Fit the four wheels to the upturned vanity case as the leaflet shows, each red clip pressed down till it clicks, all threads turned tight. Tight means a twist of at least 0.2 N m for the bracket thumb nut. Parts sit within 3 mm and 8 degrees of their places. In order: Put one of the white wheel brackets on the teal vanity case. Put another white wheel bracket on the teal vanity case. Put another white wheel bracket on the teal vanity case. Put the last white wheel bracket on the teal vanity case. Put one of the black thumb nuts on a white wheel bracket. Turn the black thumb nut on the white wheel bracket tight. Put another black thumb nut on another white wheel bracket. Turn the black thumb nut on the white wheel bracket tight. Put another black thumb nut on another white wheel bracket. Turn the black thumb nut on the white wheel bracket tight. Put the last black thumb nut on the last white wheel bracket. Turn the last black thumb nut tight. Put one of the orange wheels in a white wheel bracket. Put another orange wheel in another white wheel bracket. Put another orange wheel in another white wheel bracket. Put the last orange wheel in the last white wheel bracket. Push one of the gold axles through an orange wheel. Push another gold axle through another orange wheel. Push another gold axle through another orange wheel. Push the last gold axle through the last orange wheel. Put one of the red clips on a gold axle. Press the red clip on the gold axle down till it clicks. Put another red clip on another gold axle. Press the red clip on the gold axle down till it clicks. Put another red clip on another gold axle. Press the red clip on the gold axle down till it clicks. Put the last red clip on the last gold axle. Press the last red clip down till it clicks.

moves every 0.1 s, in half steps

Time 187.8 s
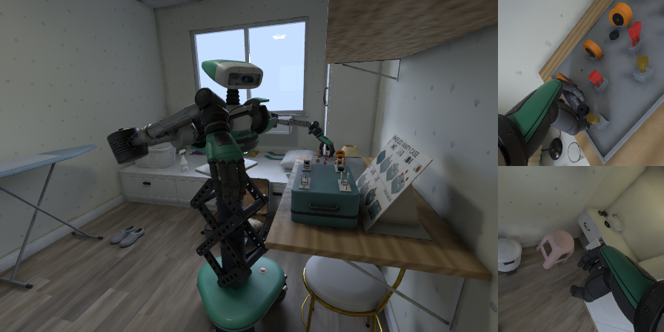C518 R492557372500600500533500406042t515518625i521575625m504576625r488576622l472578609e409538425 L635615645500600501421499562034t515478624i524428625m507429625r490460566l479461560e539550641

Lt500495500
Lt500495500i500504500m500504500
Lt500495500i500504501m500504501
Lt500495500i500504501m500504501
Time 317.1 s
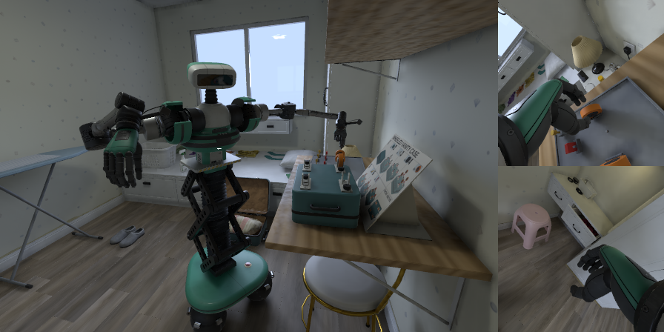C518 R423557399500600500507500400042t515518625i521575625m504576625r488576622l472578609e356537472 L656595630499600500463499407031t515476624i524430626m506430625r490460566l479461560e563534624

L504502509
L500500500
hold
hold
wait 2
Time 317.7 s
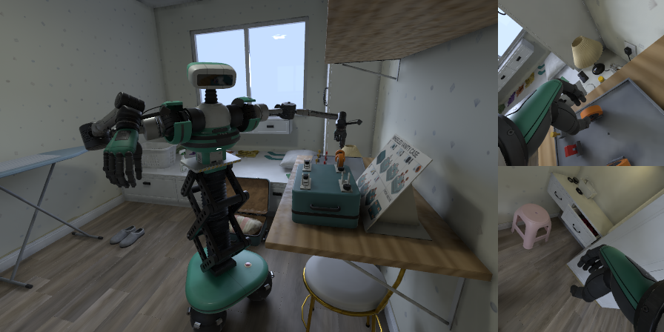C518 R423557399500600500507500400042t515518625i521575625m504576625r488576622l472578609e356537472 L657595632499600500463500407031t515476624i524430626m506430625r490460566l479461560e564534623

L494504506501500498500
L490510510501498498500
L492522507
L496532503
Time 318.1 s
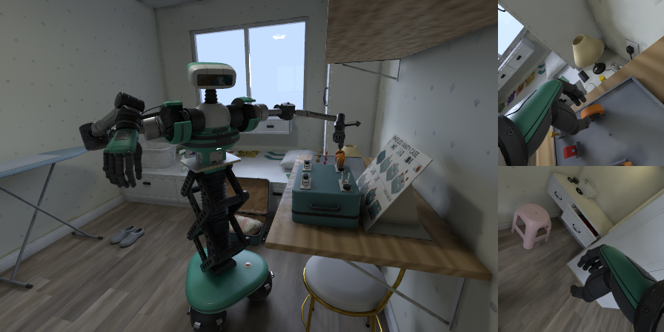C518 R422557399500600500507500400042t515518625i521575625m504576625r488576622l472578609e356537472 L655599633500600500464500407031t515476624i524430626m506430625r490460566l479461560e562535625

L500530500
L500522500
L500512500
hold
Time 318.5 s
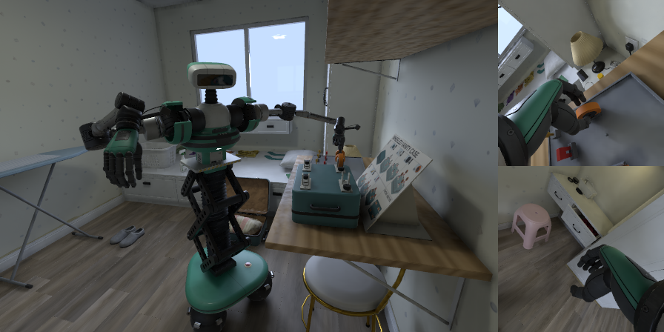C518 R423557399500600500507500400042t515518625i521575625m504576625r488576622l472578609e356537472 L656603633500600500464500407031t515476624i524430626m506430625r490460566l479461560e563535624

hold
Lt500498500i500504500m500502500
Lt500496500i500506500m500505500
hold
Lt500497500i500506499m500505500
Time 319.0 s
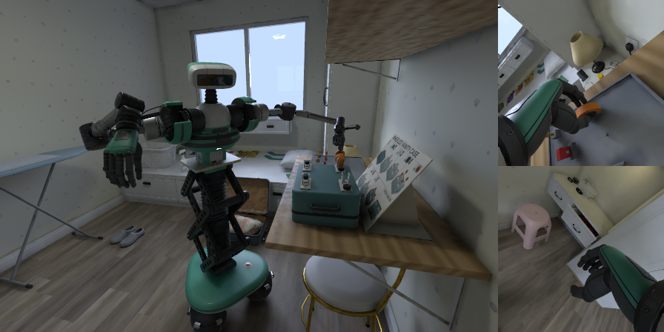C518 R423557399500600500507500400042t515518625i521575625m504576625r488576622l472578609e356537472 L656603633500600500464500407024t515473624i524435626m506434625r490460566l479461560e563535624

Lt500497500i500506499m500505500
Lt500497500i500505500m500505500
Lt500497500i500504500m500505500
Lt500497500i500504500m500505500
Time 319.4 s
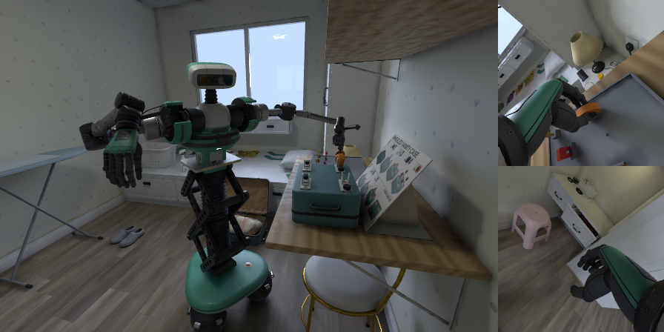C518 R423557399500600500507500400042t515518625i521575625m504576625r488576622l472578609e356537472 L656603633500600500464500407015t515470624i524441625m506440625r490460566l479461560e563535624

Lt500501500i499500500m500505500
Lt500497499i499501499m500501499
Lt501489497i499504498m500503497r500499498l500499498
Lt502482495i499507498m499505497r500500497l501500497
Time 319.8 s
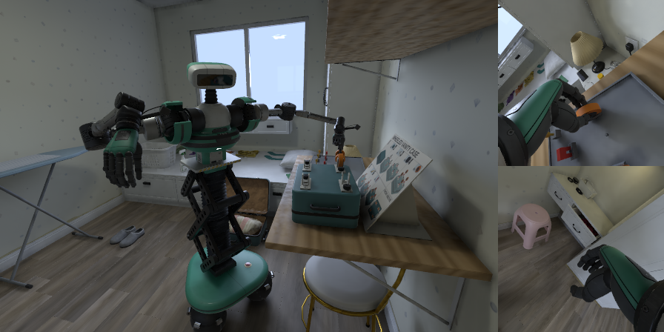C518 R423557399500600500507500400042t515518625i521575625m504576625r488576622l472578609e356537472 L656603633500600500464500407013t515470624i523442625m506442625r490460565l478461559e563535624

Li499508498m499507497r500500497l501499497
Lr500500497l501499497
Li498509497m500508497r500500497
Lr500500497l500500498
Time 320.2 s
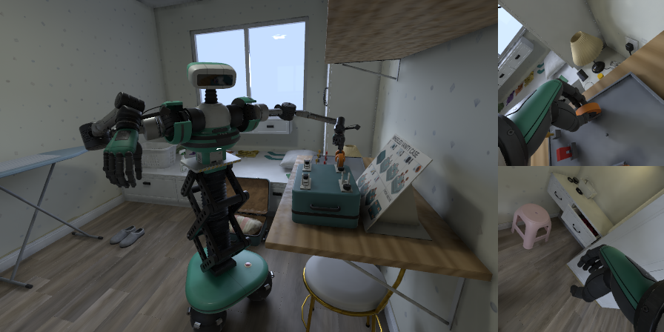C518 R423557399500600500507500400042t515518625i521575625m504576625r488576622l472578609e356537472 L656603633500600500464500407011t515468624i523442625m506442625r490460561l479460555e563535624

Lr500500497l500500498
hold
Lr500499497l500499498
hold
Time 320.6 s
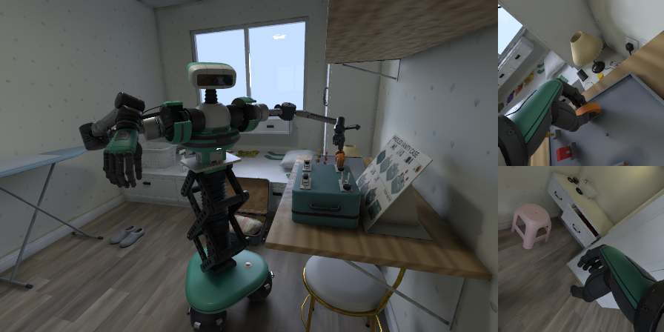C518 R423557399500600500507500400042t515518625i521575625m504576625r488576622l472578609e356537472 L656603633500600500464500407011t515468624i523442625m506442625r491460558l479460553e563535624

L498500499
Lr499499499l500499499
hold
hold
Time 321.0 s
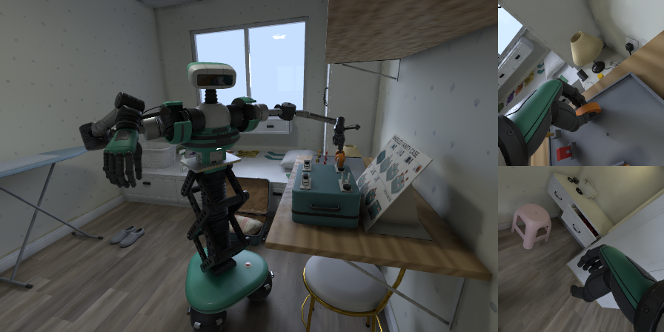C518 R423557399500600500507500400042t515518625i521575625m504576625r488576622l472578609e356537472 L655603633500600500464500407011t515468624i523442625m506442625r490458557l478458551e563535624

L500480500t501485495r500498499
L503458495
L511452472498502499500
L516454445500504500500
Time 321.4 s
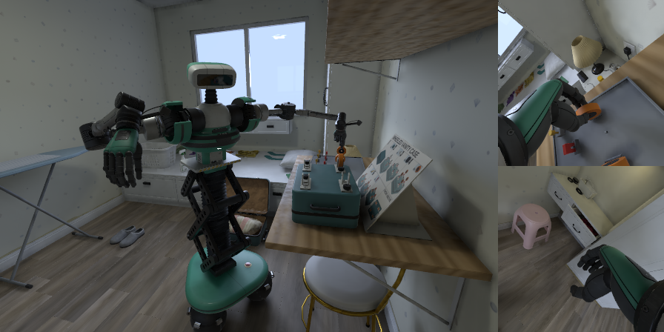C518 R423556399500600500507500400042t515518625i521575625m504576625r488576622l472578609e356537472 L656597631500600500463500407011t515468624i523442625m506442625r490457556l478458551e563534624

L506454421500508500500
L490454406500510500500
L478456403500516500500
L470458404500520500500
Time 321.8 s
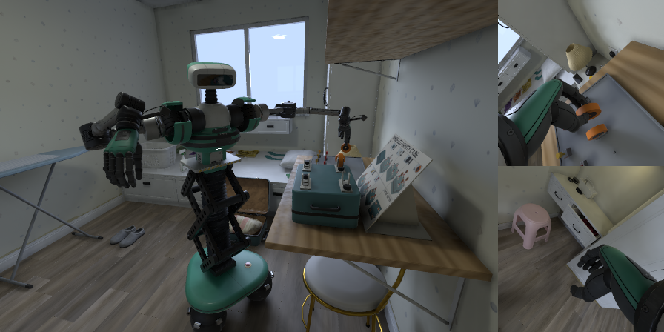C518 R423557399500600500507500400042t515518625i521575625m504576625r488576622l472578609e356537472 L654586609500600500454500411011t515468624i523442625m506442625r490457556l478458551e564532622

L465460406500522500500
L463462405500522500500
L461464404499524502500
L460466403499524502500
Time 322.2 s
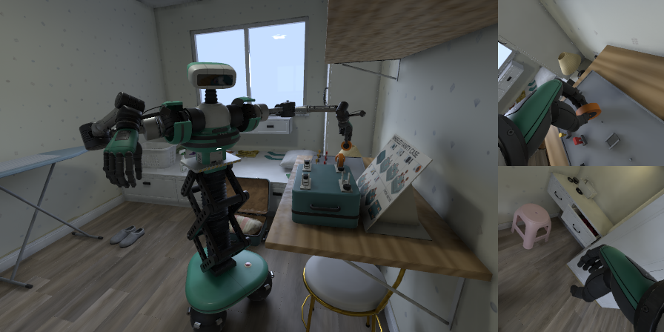C518 R423557399500600500507500400042t515518625i521575625m504576625r488576622l472578609e356537472 L646578588500600500439500420011t515468624i523442625m506442625r490457556l478458551e564532623

L459466405499524502500
L456468405499524502500
L453470406499524502500
L455470407499522502500
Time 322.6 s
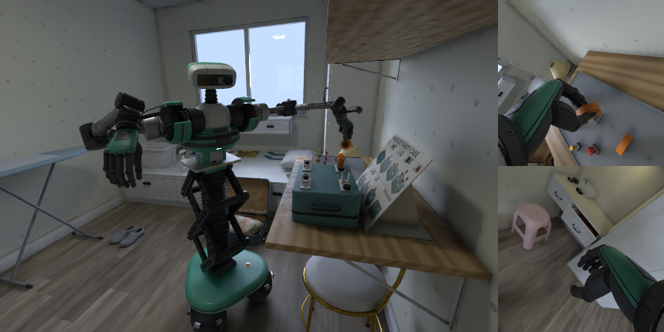C518 R423557399500600500507500400042t515518625i521575625m504576625r488576622l472578609e356537472 L637571567500600500426500432011t515468624i523442625m506442625r490457556l478458551e566530620

L453470406499522502500e512478470
Re497494501 L451470407499524502500e514474466
L451470407500524500500e512474461
L451472407500522500500
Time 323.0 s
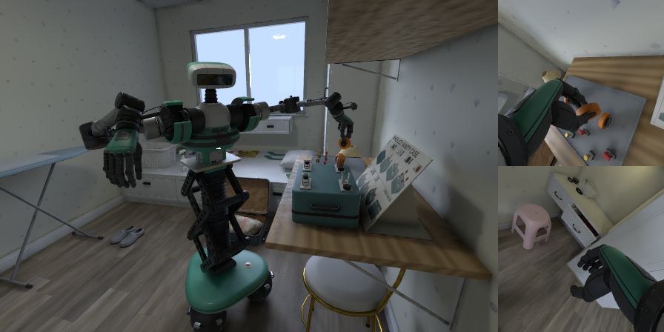C518 R422557399500600500507500400042t515518625i521575625m504576625r488576622l472578609e356536472 L626565546500600501416500446011t515468624i523442625m506442625r490457556l478458551e568525612

L451472407499522502500
L450472409499524502500
L447476409499524502500
L445476409499524502500e506472447
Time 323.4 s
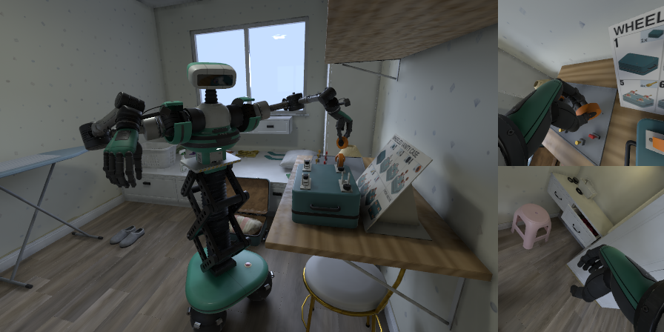C518 R423556399500600500507500400042t515518625i521575625m504576625r488576622l472578609e356537472 L615559526499600500408499462011t515468624i523442625m506442625r490457556l478458551e571520602

L445476409498522499500e504470443
L445476409498522499500e502476437
L445480409499524502500e499476436
L445480409499524502500
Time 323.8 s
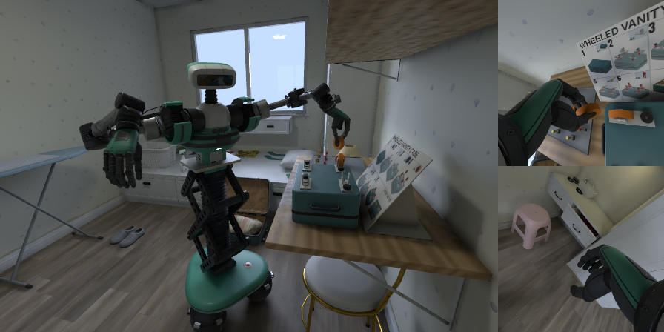C518 R423557399500600500507500400042t515518625i521575625m504576625r488576622l472578609e356537472 L604555508499600500403499476011t515468624i523442625m506442625r490457556l478458551e572514588

L442480409499524502500
L441482411499524502500
L440484413498522499500
L439484412498522499500e480480432
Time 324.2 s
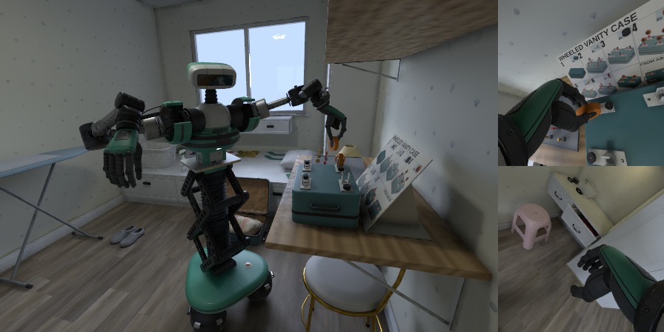C518 R423557399500600500507500400042t515518625i521575625m504576625r488576622l472578609e356537472 L590551486499600500400499495011t515468624i523442625m506442625r490457556l478458551e570511573

L437488411499524502500e477484433
L436490413499524502500e474488431
L433496413500524500500e469490431
L431498417498522499500
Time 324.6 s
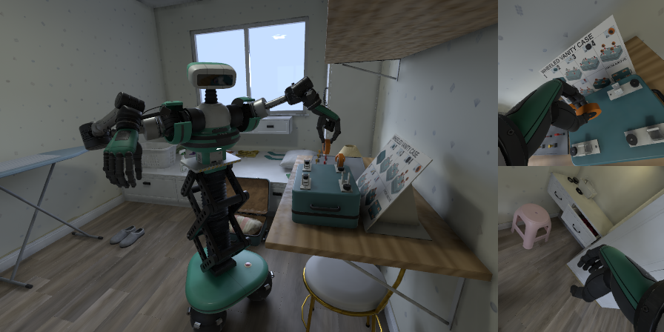C518 R423557399500600500507500400042t515518625i521575625m504576625r488576622l472578609e356537472 L577550469499600501401499511011t515468624i523442625m506442625r490457556l478458551e564508557

L428502420497520501500
L428512424499520502500
L425526434500516500500
L426536448498510499500e467510452
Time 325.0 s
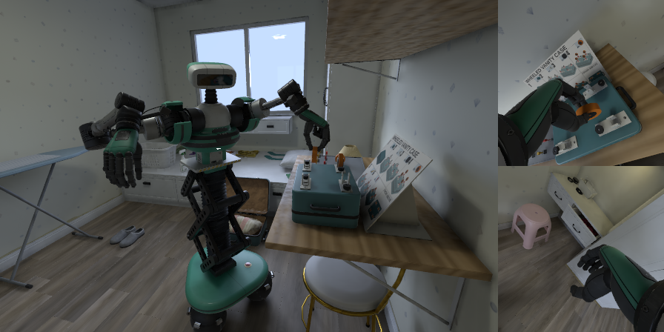C518 R423557399500600500507500400042t515518625i521575625m504576625r488576622l472578609e356537472 L559554451499600501403498526011t515468624i523442625m506442625r490457556l478458551e556509543

L441540470497506501500e481512472
L462536491e493510487
L481522501
hold
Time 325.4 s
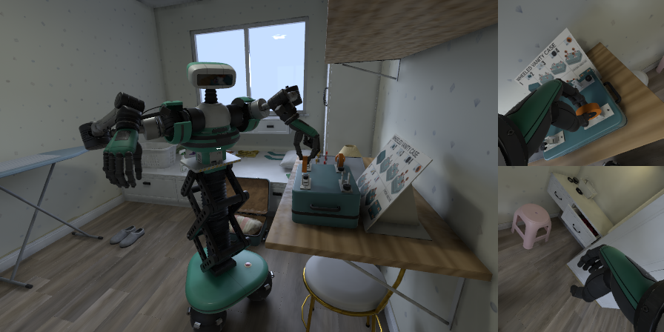C518 R423557399500600500507500400042t515518625i521575625m504576625r488576622l472578609e356537472 L552560449498600500404498528011t515468624i523442625m506442625r490457556l478458551e553511539

hold
L500498500
hold
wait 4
L501498503
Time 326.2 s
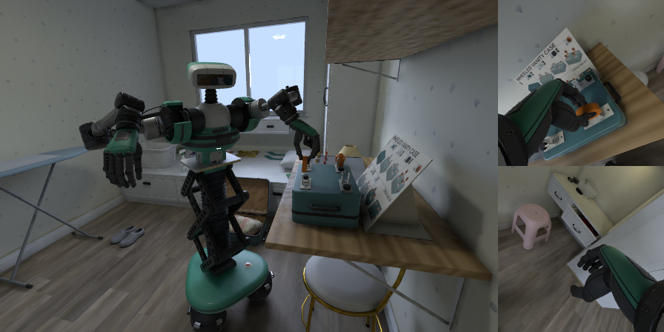C518 R423557399500600500507500400042t515518625i521575625m504576625r488576622l472578609e356537472 L552560449498600500404498528011t515468624i523442625m506442625r490457556l478458551e553511539

hold
hold
hold
L501500498499500497500
L502504496499500493500
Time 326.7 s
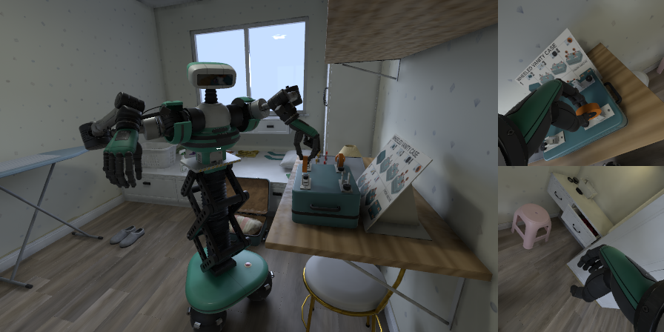C518 R423557399500600500507500400042t515518625i521575625m504576625r488576622l472578609e356537472 L552560449500600500404500528011t515468624i523442625m506442625r490457556l478458551e553511539

L504508497500500491500
L503510499
L504510502
L502510501
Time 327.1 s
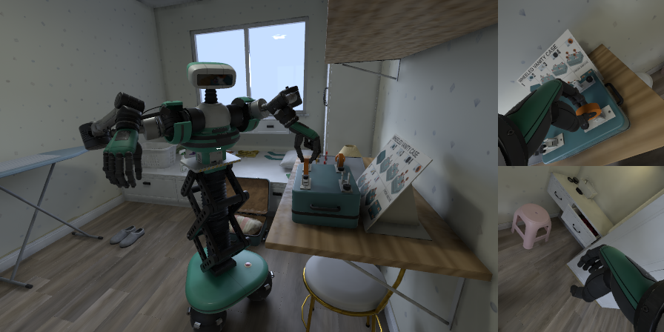C518 R422557399500600500507500400042t515518625i521575625m504576625r488576622l472578609e356537472 L553562449503600500404503528011t515468624i523442625m506442625r490457556l478458551e553512538

L500510500
L498510499
L500512500
L500512500
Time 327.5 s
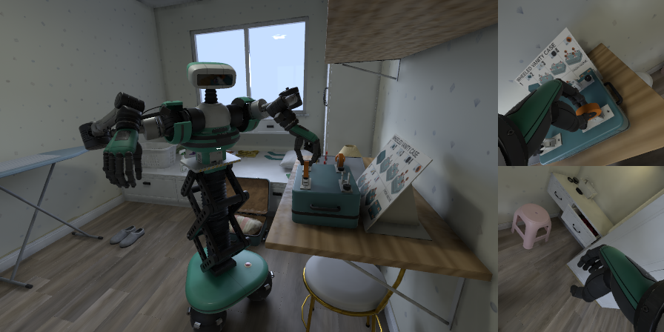C518 R422557399500600500507500400042t515518625i521575625m504576625r488576622l472578609e356537472 L553565448503600500404503528011t515468624i523442625m506442625r490457556l478458551e553513538

L499510502
L499510502
L502510501
L502510501
